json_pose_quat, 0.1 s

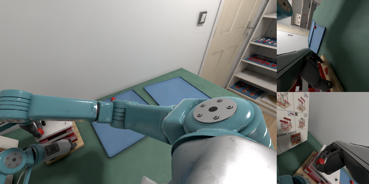R 592 -142 147, 1 1 -100, 94 -35 0, 19, tips 16 30 124, 23 63 125, 7 65 125. L 539 -167 24, 46 -22 -86, 40 91 -2, 45, tips 10 -6 124, 14 -88 125, 6 -43 73. Base. Head -59 37. Camera 118 -73 559, 41 -68 -60, -86 -52 0
{"right": {"position": [0.592, -0.142, 0.147], "rotation": [0.001, -0.823, -0.569, -0.004], "gripper": 0.019, "thumb": [0.016, 0.030, 0.124], "index": [0.023, 0.063, 0.125], "middle": [0.007, 0.065, 0.125]}, "left": {"position": [0.539, -0.167, 0.024], "rotation": [0.256, 0.196, 0.944, -0.064], "gripper": 0.045, "thumb": [0.010, -0.006, 0.124], "index": [0.014, -0.088, 0.125], "middle": [0.006, -0.043, 0.073]}, "base": [0.000, 0.000, 0.000], "head": [-1.028, 0.649]}

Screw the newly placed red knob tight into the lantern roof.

{"right": {"position": [0.593, -0.143, 0.146], "rotation": [0.002, -0.742, -0.670, 0.001], "thumb": [0.015, 0.030, 0.124], "index": [0.025, 0.064, 0.125], "middle": [0.007, 0.066, 0.125]}, "left": {"position": [0.539, -0.164, 0.013], "rotation": [0.252, 0.196, 0.946, -0.056], "thumb": [0.016, -0.005, 0.124], "index": [0.015, -0.087, 0.126], "middle": [0.006, -0.043, 0.072]}, "head": [-1.025, 0.649]}
